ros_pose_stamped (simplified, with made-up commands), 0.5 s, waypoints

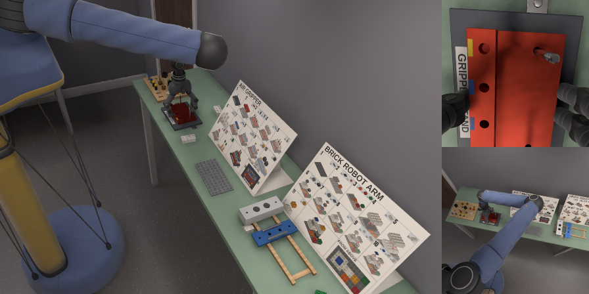R 645 -229 36, 1 -1 -100, 95 -30 1, 90, tips 0 -57 177, 15 55 178, -15 55 178. Base. Camera -207 -1364 1004, 54 54 -65, 73 -69 4
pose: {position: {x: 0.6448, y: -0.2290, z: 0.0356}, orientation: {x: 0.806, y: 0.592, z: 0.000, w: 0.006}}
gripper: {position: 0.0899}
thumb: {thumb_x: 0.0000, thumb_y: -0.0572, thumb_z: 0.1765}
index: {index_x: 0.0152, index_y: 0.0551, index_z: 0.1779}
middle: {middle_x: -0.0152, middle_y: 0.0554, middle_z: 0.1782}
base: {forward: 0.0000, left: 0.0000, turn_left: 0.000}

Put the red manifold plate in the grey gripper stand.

pose: {position: {x: 0.6444, y: -0.2289, z: 0.0344}, orientation: {x: 0.804, y: 0.594, z: -0.006, w: 0.002}}
gripper: {position: 0.1037}
thumb: {thumb_x: 0.0000, thumb_y: -0.0651, thumb_z: 0.1765}
index: {index_x: 0.0152, index_y: 0.0637, index_z: 0.1778}
middle: {middle_x: -0.0152, middle_y: 0.0641, middle_z: 0.1781}
base: {forward: 0.0000, left: 0.0001, turn_left: 0.000}
